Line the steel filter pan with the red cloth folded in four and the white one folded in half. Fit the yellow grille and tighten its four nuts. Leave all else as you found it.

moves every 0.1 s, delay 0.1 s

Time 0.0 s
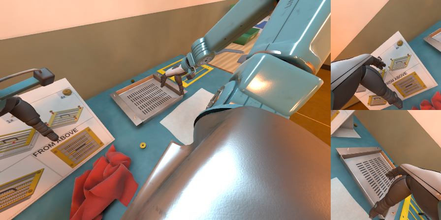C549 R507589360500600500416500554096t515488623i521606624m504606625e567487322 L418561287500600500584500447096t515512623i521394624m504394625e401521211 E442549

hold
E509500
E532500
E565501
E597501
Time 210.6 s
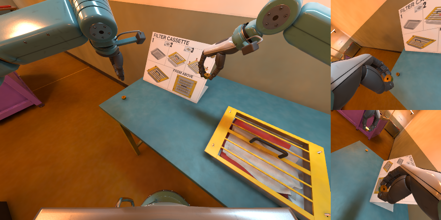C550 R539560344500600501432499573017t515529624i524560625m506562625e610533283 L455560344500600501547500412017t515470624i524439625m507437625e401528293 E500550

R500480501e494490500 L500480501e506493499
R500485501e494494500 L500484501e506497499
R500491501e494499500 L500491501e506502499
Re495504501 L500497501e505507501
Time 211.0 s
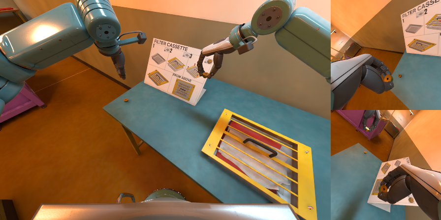C550 R539562348500600501432499573017t515529624i524560625m506562626e607538286 L455562348500600501547500412017t515470624i524439625m507437625e403535296 E500550

R500500500499500500500 Le502507501
hold
L500498500500500500500
hold
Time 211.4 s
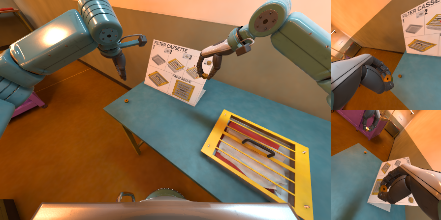C550 R539563348500600500432500573017t515529624i524560625m506562626e606541286 L455563349500600500547500412017t515470624i524439625m507437625e404538296 E500550

B499500499
B496499492
B491497481
B484495468
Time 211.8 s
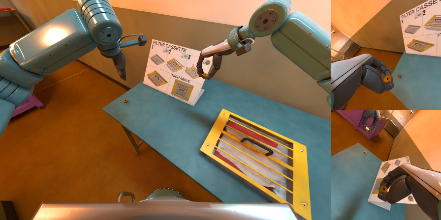C550 R539563348500600500432500573017t515529624i524560625m506562626e606541286 L455563348500600500547500412017t515470624i524439625m507437625e404538296 E500550

B478493457
B473492447
Rt502515496m500492497 B469491439
B465491432
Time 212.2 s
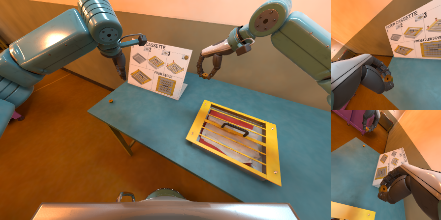C550 R539563348500600500432500573017t515529624i524560625m506562626e604541291 L455563348500600500547500412017t515470624i524439625m507437625e401538296 E500550

Lt502486496i499506498m499509496 B463490428
B462490426
B463490427
B464491429
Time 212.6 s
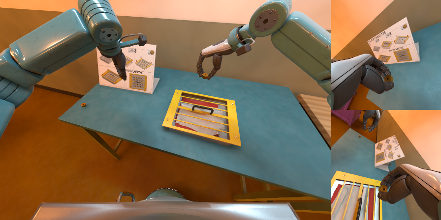C550 R539563348500600500432500573017t515529624i524560625m506562625e603541292 L455563349500600500547500412017t516470624i524439625m506438625e400538296 E500550

B466491433
B470492440
B474493449
B479494459
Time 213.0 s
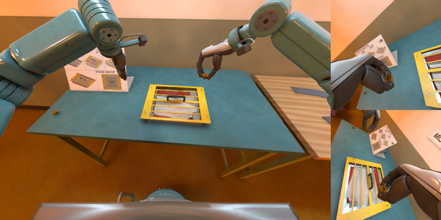C550 R539563348500600500432500573017t515529624i524560625m506562625e604541290 L455563349500600500547500412017t516470624i524439625m506438625e401538296 E500550

B485495470
R499500501 B492497483
hold
hold
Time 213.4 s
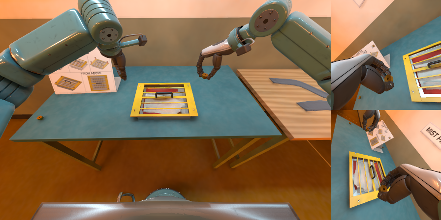C550 R539563349500600500432500573017t515529624i524560625m506562625e605541287 L455563349500600501547501412017t516470624i524439625m506438625e403538297 E500550

hold
hold
hold
Lt500486496m500508497
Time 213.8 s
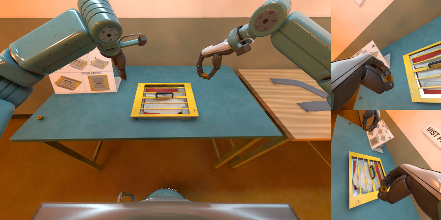C550 R539563349500600500432500573017t515529624i524560625m506562625e606541287 L455563349500600500547500412017t516470624i524439625m506438625e404538297 E500550

hold
hold
R500502500500498500500 L500502500500499500500
R500506500500496500500 L500506500500498500500e498497499
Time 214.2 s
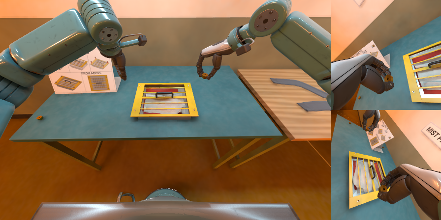C550 R539563348500600500432500573017t515529624i524560625m506562625e606541287 L455563349500600500547500412017t515470624i524439625m507438625e404538296 E500550

R500511500500492500500 L500511500500496500500e498495499
R500515500500488500500 L500515499500494500500e500495500
R500519500500485500500 L501519499500493500500e500497500
R500523500500483500500 L500522500500492500500e502497501
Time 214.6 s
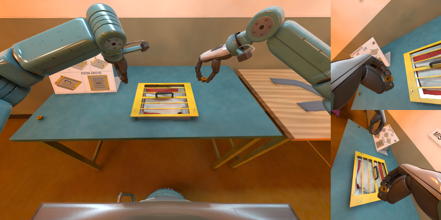C550 R539568348500600500422500563017t515529624i524560625m506562625e606543287 L455568348500600500553500415017t515470624i524439625m507438625e403536296 E500550

R500524500500482500500 L500523500500491500500e502498501
R500524500500482500500 L500524500500491500500e504498502
R500523500500482500500 L500523499500491500500e505498502
R500523500500482500500 L500523499500491500500e507499503
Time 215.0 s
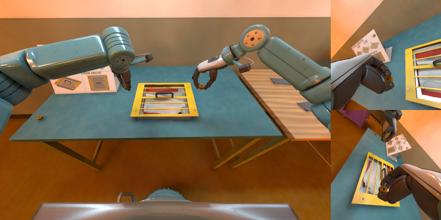C550 R539578348500600500408500540017t515529624i524560625m506562625e604548287 L455578348500600500564500423017t515470624i524439625m507438625e405535297 E500550

R500523500500482500500 L500523500500491500500e506500503
R500524500500483500500 L500524500500491500500e508505504
R500523500500483500500 L500523500500491500500e507509503
R499523499500482500500 L500523499500492500500
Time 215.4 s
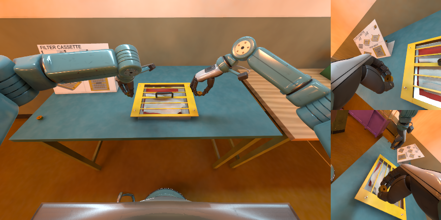C550 R539588348500600500401500515017t515529624i524560625m506562625e601553289 L455588348500600500573500432017t515470624i524439625m507438625e408536298 E500550

R500523499501482500500 L500524499500492500500
R500524500501482500500 L499524500500491500500
R500524500500484499500 L500524500500492500500
R500524500500486499500 L500524499500494500500
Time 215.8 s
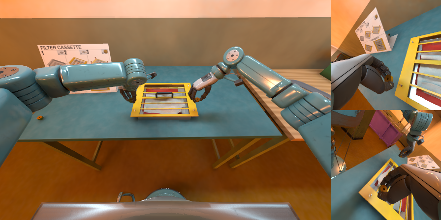C550 R539599348499600500401499488017t515529624i524560625m506562625e595557291 L455599348500600500582500442017t515470624i524439625m507438625e411542299 E500550

R500523500500490500500 L500523499500495500500
R500521500500494500500 L500521500
R500516500 L500516500500499500500
R500510500 L500510500e502502501
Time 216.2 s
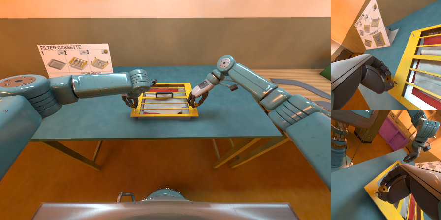C550 R539609348500600500403500475017t515529624i524560625m506562625e589560293 L455609348500600500585500447017t515470624i524439625m507438625e413548300 E500550

R500505500 L500505500
hold
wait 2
R500501500 L500501500
R500502500m500492496 L500502500
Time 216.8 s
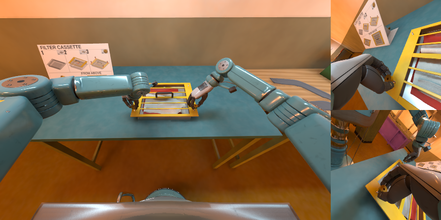C550 R539610348500600500403500476017t515529624i524560625m506562625e589561293 L455610348500600500585500447017t515470624i524439625m507438625e414548300 E500550

R499504500 L499504500
R500505500 L499506500
R500506500 L499507500
R500506501 L500506500
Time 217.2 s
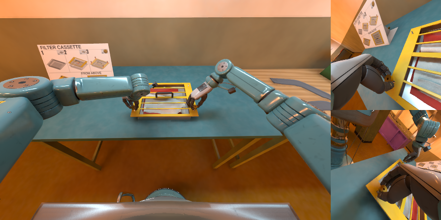C550 R539612348500600500403500476017t516529624i524560625m506561625e588562293 L455612348500600500585500447017t515470624i524439625m507438625e414549300 E500550

R500505501 L500505500
R500504500 L499504500
Rt500512497i499494498m500493497 L499503500
R500502500t500510498i499496499m500494498
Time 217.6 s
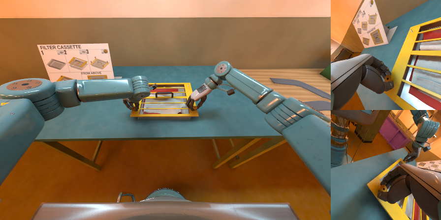C550 R539614348500600500403500476017t516529624i524560625m506561625e588563293 L455614348500600500585500447017t515471624i524439625m507438625e414551300 E500550

hold
Rt500510497
Ri499495498
hold
Rt500512497i499494498m499492497 L499501500t500483495i499507498m499509496
R500501501t501516495i499492497m499491495 L499503500t500482495
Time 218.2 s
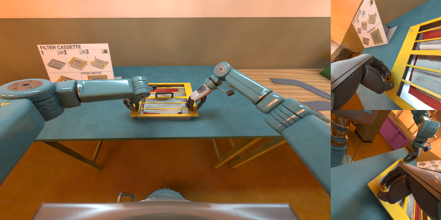C550 R539615348500600500403500476018t516529624i524561625m507562625e588563293 L455614348500600500585500447017t515471624i524439625m507438625e414551300 E500550

R500503501t501519494i499491497m499490495 L499504500
R500503501500505500500 L499504500500505500500
R500503501500514500500 L499504500499514500500t500481494
R500503501500529500500e527504484 L499504500499529500500
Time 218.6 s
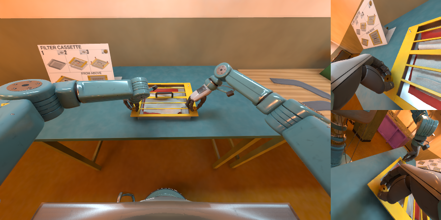C550 R539615349500600500402500481016t516529624i525560625m506561624e588564293 L455615348500600501582500443017t515471624i524439625m506439624e414551300 E500550

R500503501500542500500 L499504500500542500500
R500503501500548500500 L499504500500548500500e464489484
R500503502500548500500 L498504501499548500500e465488482
R501503502500547501500e518504484 L498504501499547500500e468491481
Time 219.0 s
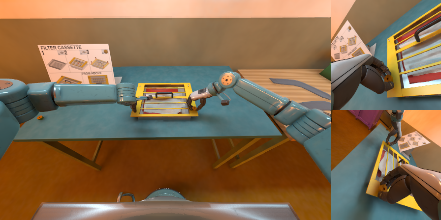C550 R539615349501600500408501540016t515530624i525560625m506561624e601565285 L455615349500600500535500406016t515471624i524439625m506439624e402547295 E500550

R501503502500546501500 L499504501500547500500e473492482
R501503502500546501500 L499504501500547500500e479491485
R501503502500547500500 L499505500499547500500e486486490
R501503502500544500500 L499505501499543500500e495482497
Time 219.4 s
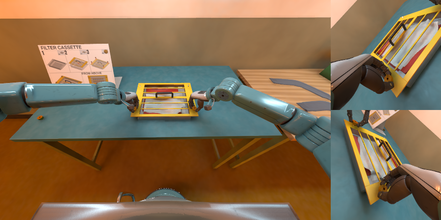C550 R539615349500600500453500588016t515529624i525560625m506561624e605567280 L455615349500600500468500405016t515471624i524439625m506438624e390543288 E500550

R501502502500536500500 L499504501500535500500e501485501
R501502502500530500500 L498504501500529500500
R501503502500529500500 L499504502500528500500e501510501
R502503502500531499500 L499504502500530500500e500528499
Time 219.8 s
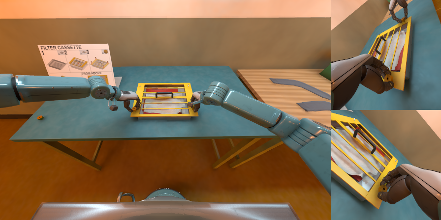C550 R539615349499600500502500600016t515529624i525560625m506560624e600572282 L455615349499600500426499432016t515470624i524439625m506438624e390537288 E500550

R502502502500533499500 L499504502500533500500e503537499
R502503502500535500500i497492497m500492497 L499504502500535499500e511536504
R502503502500541500500 L500504502500540499500e521527511
R502502501499544499500 L500504502500543500500
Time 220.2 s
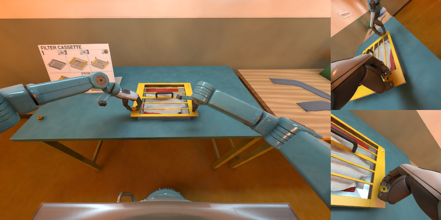C550 R539615349499600500549500587016t515528624i524559625m506560624e590575286 L455615349500600500403500475016t516470624i524439625m506438624e391549288 E500550

R502502501499529499500 L500504502500530500500t498482495i498508498
R502502501500512499500
hold
hold
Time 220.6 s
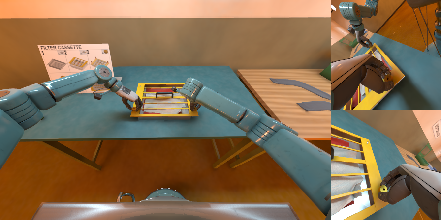C550 R539615349499600500576500565017t514528624i523559625m506560624e579577290 L455615349500600500400500509016t516470624i524439625m506438624e400553293 E500550

R502501501500498500500t502515496i499494498m500494498 L500502502500498500500t499487496i499506498m500506498
R502499501500496500500t501505499i500498499m500498499 L500500502500497500500t499495499i500502499m500502499
R501499500499495499500t500499500i500501500m500501500 L500500501500496500500t500501500i500499500m500499500
R501499500500492499500i500501500 L501500501500492500500t500501500i500499500
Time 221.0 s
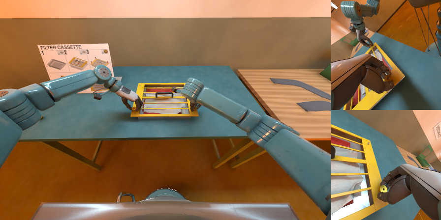C550 R539615349499600500573500568018t515527624i524560625m506560625e580577289 L455615348500600500400500506018t516471624i524438625m506437624e399553292 E500550

R500499500500477500500t499499500i500502500m500502500 L500500501500476501500t500502500i500498500m500499500
R500500500500461500500t499499500i500503500m500503500 L500500501500461501500t500502500i500498500m500498500e474487484
R500500499500459500500t499496499i500507500m500507500 L500500500501459500500t500505500i499493500m500494500e477480486
R501500499500463500500t499495499i500508500m500508500 L500500499501463499500i499492500m500494501
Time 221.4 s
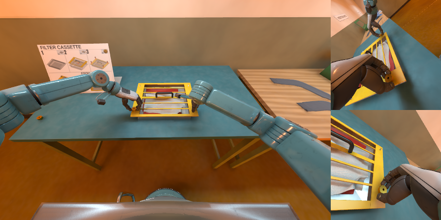C550 R539615349500600500541500591024t515524625i524563625m506563625e588576286 L455615349499600500406499466023t516473624i524435625m506436624e392551288 E500550

R500500500500466501500t500497500i500507501 L500500500500466499500i500494500m500495501
R499500500500468501500t500500501m500503501 L501500500499468499500i500498500e497483499
R499500500500469500500 L501500500500469499500
R500500500500470500500t501502500 L501500500500469500500
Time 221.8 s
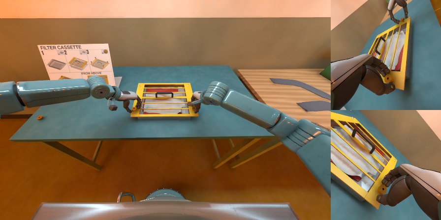C550 R539615349500600500493500600035t514521624i524571626m506571625e599573281 L455615348499600500433499426033t516477624i524428625m506430625e388543286 E500550

R500501500500465500500 L499500500500465500500m501499500
R500501500500458500500 L500499501500458500500
R500500500500454501500e508483503 L500500502501453500500e516511512
R501499500500454501500 L500500502501452500500
